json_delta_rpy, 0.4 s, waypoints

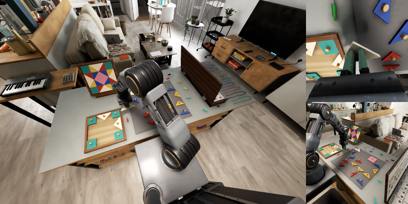R 491 181 95, 1 0 -100, 3 -100 0, 12. Base. Camera 9 142 736, 55 -20 -81, -34 -94 0

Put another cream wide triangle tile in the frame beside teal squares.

{"arm": {"position": {"x": -94.6, "y": 116.7, "z": -8.3}, "rotation": {"roll": -0.2, "pitch": 0.3, "yaw": 4.0}, "grip": 0.00}}
